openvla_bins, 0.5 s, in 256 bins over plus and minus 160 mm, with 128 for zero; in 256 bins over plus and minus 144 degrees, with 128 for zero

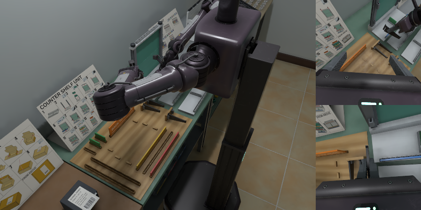R -24 -130 1581, -47 60 65, 50 -42 76, 6. L -114 -89 1302, -10 11 99, 99 -11 11, 110. Base. Camera 1137, 0 -72 -69

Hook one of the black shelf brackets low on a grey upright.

86 99 152 128 129 128 0 128 128 128 128 128 128 254 128 128 128
